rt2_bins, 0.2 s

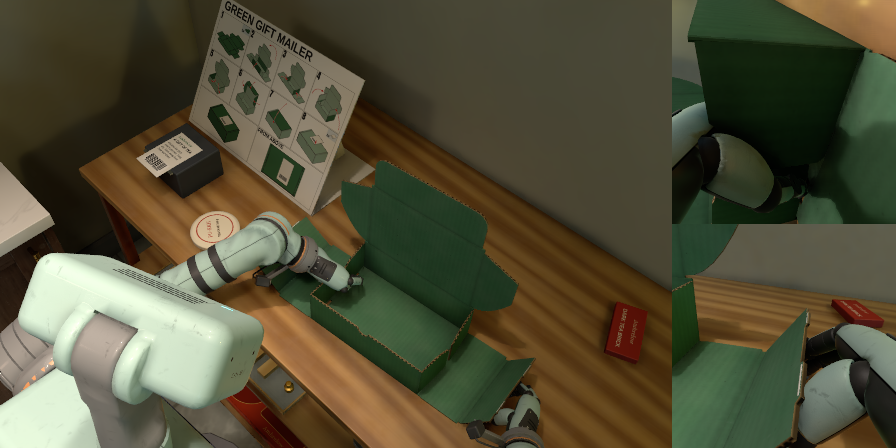R 529 -174 837, 23 64 -73, 97 -17 15, 36, tips 13 15 104, 18 63 105, 3 64 105. L 550 164 836, 59 0 -81, -7 100 -5, 0, tips 10 -30 104, 17 -39 104, 2 -40 103. Base. Camera -9 -312 1865, 48 44 -76, 66 -75 -1

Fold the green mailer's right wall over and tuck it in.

0 127 138 141 120 122 166 140 128 128 128 128 128 128 128 128 128 128 128 128 128 128 128 255 128 128 128 128 128 128 128 128 128 128 128 128
